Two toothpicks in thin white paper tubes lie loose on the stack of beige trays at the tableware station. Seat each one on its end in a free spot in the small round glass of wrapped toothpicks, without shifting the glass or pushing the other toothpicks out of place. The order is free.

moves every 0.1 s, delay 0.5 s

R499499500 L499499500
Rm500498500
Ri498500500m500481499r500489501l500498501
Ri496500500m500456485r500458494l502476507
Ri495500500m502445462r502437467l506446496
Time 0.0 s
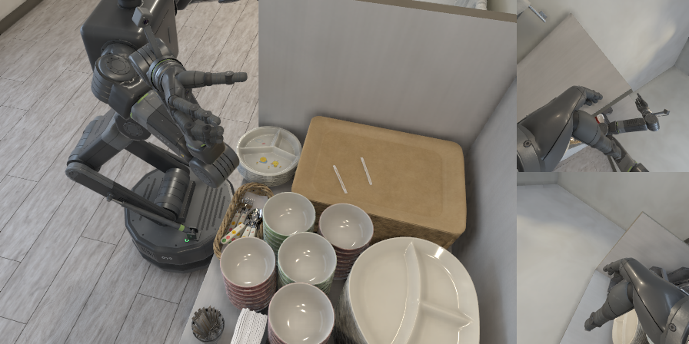C551 R494600367595485471470498404096t515488623i521606624m504606625r487607622l472604602e478683403 L501634505451494413413504548096t515512623i521394624m504394625r487393622l472396602e475682618

Rm502458456r503449447l507439468
Ri498500500m502482469r502476456l505461455
Rr501496479l501489465
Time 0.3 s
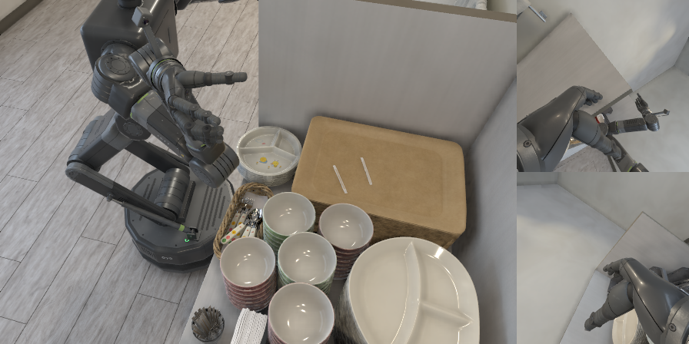C551 R494600366595485471470498404096t515488623i521606624m504601625r487604622l472604603e478683403 L501634505451494413413504548096t515512623i521394624m504394625r487393622l472396602e475682618

Rm500499494l500501483
Ri500499500m500500495r500501495
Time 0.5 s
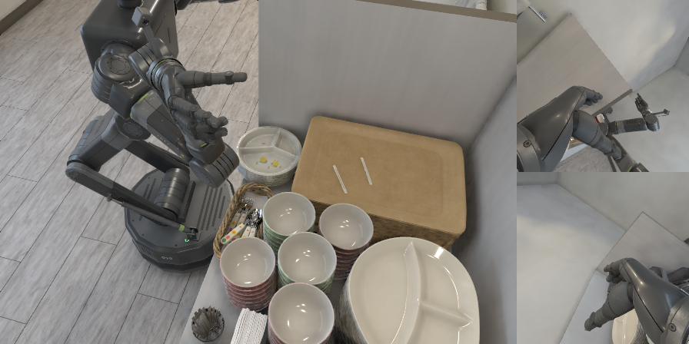C551 R494600366595485471470498404080t515488623i517606624m504562610r488563614l474577609e478683403 L501634505451494413413504548096t515512623i521394624m504394625r487393622l472396602e475682618

R502501502499499501500t500506501i500494501l501500497
R505503505497499503500t500511501i500489501
